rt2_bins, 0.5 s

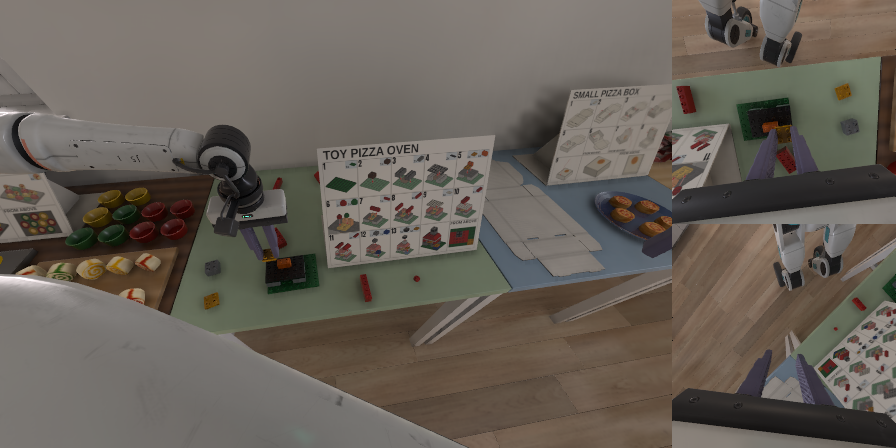R 400 -301 318, 0 0 -100, 46 89 0, 44. L 355 272 95, 0 1 -100, -50 86 1, 25. Base. Head 20 50. Camera 142 26 533, 60 22 -77, 34 -94 0

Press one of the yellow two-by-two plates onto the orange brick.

0 128 128 128 128 128 128 167 118 100 116 127 127 126 230 128 128 128 128 128
